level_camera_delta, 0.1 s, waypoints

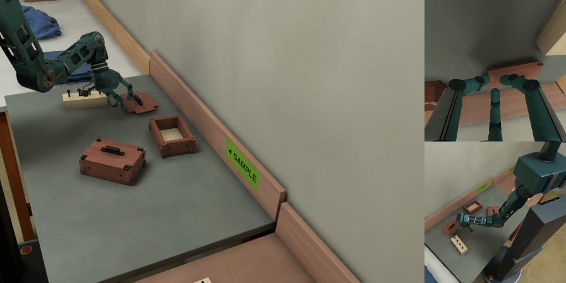R -273 800 1404, 43 85 32, 5 -38 92, 21, tips 0 -20 153, 16 9 152, -16 9 152. Base. Camera 860, 4 56 82, 100 -7 0

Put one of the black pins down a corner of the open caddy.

R480500520473449496502t500499500i501501500m498501501 B500500500
